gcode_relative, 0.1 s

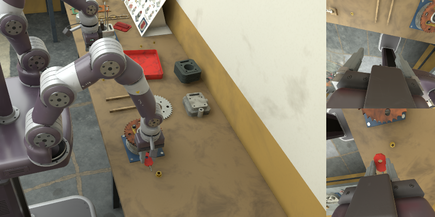R 390 -215 144, 0 1 -100, 100 0 0, 31. L 279 219 307, 1 0 -100, 0 -100 0, 94. Base. Camera 87 -997 1199, 29 66 -69, 94 -32 9

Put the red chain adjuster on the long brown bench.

T1 G91 G1 X-0.4 Y-1.3 Z-25.1 A0.0 B0.0 C0.0 S0.0
T2 G91 G1 X-0.1 Y-0.4 Z0.1
